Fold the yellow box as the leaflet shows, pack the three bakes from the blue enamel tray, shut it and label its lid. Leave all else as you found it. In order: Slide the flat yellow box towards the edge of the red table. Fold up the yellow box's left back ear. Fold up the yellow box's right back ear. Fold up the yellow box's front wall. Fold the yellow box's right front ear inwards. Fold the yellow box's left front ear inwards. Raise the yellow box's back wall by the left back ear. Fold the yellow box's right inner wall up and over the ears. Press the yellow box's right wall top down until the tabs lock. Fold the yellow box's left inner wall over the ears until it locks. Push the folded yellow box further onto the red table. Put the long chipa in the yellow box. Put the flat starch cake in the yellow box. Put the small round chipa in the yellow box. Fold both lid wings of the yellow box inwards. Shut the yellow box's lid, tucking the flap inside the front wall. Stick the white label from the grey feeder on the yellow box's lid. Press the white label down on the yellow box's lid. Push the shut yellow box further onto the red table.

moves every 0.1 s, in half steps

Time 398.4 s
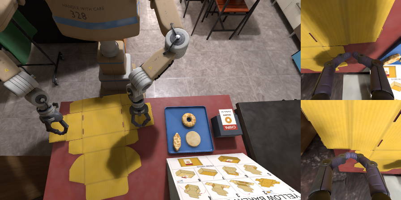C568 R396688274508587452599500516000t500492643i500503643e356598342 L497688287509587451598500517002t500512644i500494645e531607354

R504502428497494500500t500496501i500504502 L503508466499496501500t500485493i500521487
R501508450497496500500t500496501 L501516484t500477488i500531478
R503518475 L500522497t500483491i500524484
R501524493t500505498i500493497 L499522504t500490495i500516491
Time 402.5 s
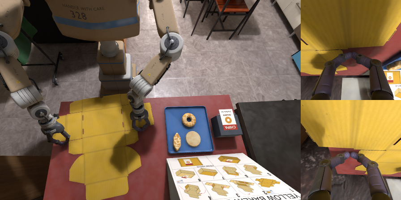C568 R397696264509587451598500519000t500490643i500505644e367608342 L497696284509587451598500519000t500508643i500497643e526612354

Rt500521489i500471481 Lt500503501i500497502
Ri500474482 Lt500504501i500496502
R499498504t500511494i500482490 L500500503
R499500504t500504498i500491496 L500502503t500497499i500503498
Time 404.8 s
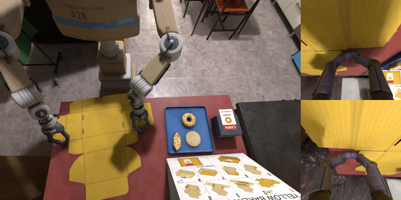C568 R397696264509587451598500519000t500492643i500504644e368608342 L497696284509587451598500519000t500507644i500497645e526612354

Rt500496501i500504502 Lt500487493i500521488
Lt500494497i500512494
Rt500501499i500498499 Lt500501500i500502499
Rt500513494i500482490 Lt500494497i500512494
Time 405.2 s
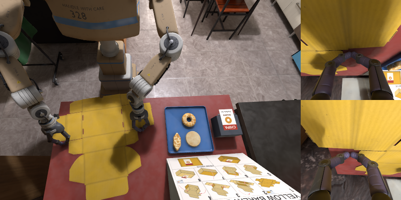C568 R397696264509587451598500519000t500490643i500505644e368608342 L497696284509587451598500519000t500508644i500496645e526612354

Rt500522489i500470480 Lt500484491i500524484
Lt500479488i500532478
Rt500512494i500481489 Lt500479488
Rt500505497i500490495 Lt500479488
Rt500498500i500499500
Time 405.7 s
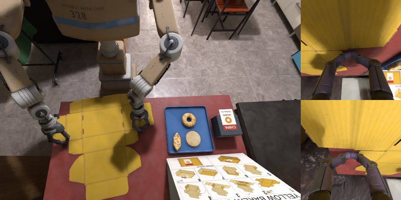C568 R397696264509587451598500519000t500492642i500504644e368608342 L497696283509587451598500519000t500507644i500497644e526612354

Rt500495501i500504502
Lt500478488i500532478
Rt500498501
Rt500510496i500486493 Lt500482490i500527482
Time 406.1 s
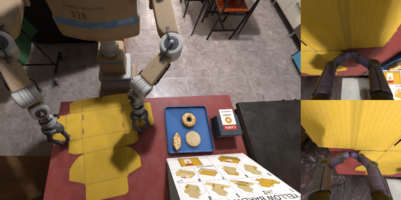C568 R397696264509587451598500519002t500488643i500507645e368608342 L497696284509587451598500519000t500507644i500497645e526612354

R503498506t500520491i500473483 L496500504t500484491i500526484
R510500510t500522488i500470479 L490500504t500479488i500532478
R514500514t500515492i500479486 L486500506500498500500
R516498515t500507496i500487493 L484502507
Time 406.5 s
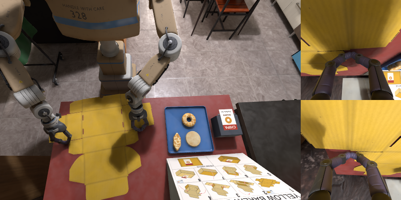C568 R399697265509587451598500519000t500493642i500503644e368608342 L496696284510587451598500519000t500507644i500497645e525612354

R514498517t500506498i500489495 L485502510
R514498517t500510496i500484492 L486502511
R510498524t500510497i500486494 L489502517500502500500
R503500540500502500500t500513495i500482491 L492502528500504500500e511498503
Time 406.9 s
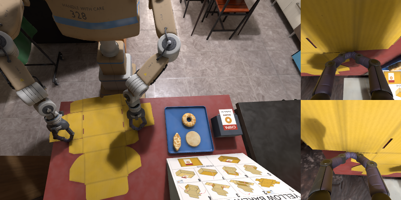C568 R402696269509586451598500518000t500492644i500503644e367607342 L493696286510586450598500519000t500507644i500497645e524613354

R498500554500504500500t500515494i500479488e469486500 L496502538500506500500e520496503
R495502559501506499500t500518491i500475484 L497502540501506501500
R495500559503506500500t500520489i500472481 L499502538501506501500
R496500558503506500500t500522487i500469478 L499502538501506501500
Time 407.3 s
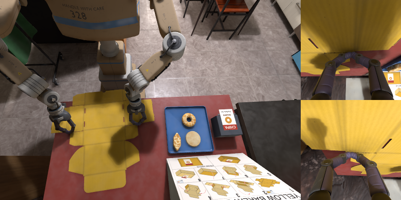C568 R401696280507586450599500514000t500493644i500503645e359604342 L492696293507586450599500514000t500507644i500497645e529612355

R496500558501506501500 L497502540501506499500
R495500557500506500500t500522488 L497502540501506499500
R493500558501506499500i500468479 L497502540500506500500
R493502558503506500500t500522488i500468478 L499502538501506501500
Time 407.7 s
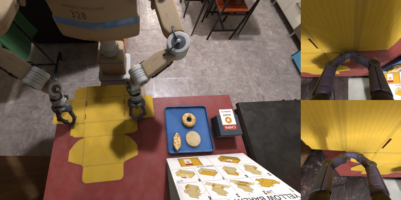C568 R400696291505586450599500510000t500494644i500504645e354604343 L492696300505586449599500510000t500507644i500497645e534612356

R495502557501506501500e496502501 L497502537501506501500
R496502555500506500500i500467478e496502501 L499502535503506500500
R496502547501506499500e496502501 L499502533501506499500
R496502535503504500500 L499502527
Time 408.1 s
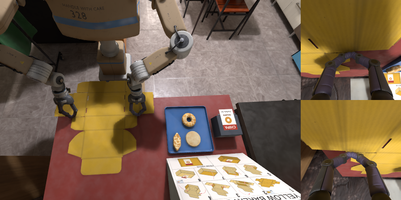C568 R399696301504586450600499506000t500494644i500504645e351603344 L491696306503586449600500506000t500507644i500497645e537613358

R496496524501502501500 L500500517501502501500
R494484511501502501500 L501492507
R493466499t500520489i500469480 L504482501
R487446493t500521488i500468478 L506472497
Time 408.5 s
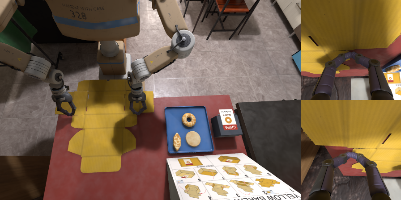C568 R398692302503587450600500505000t500494644i500504646e350601344 L492694307502587450600501505000t500507644i500497645e538612358

R486450497t500522487i500467477 L510466499
R492470500 L510458499
L508462500
L506478500
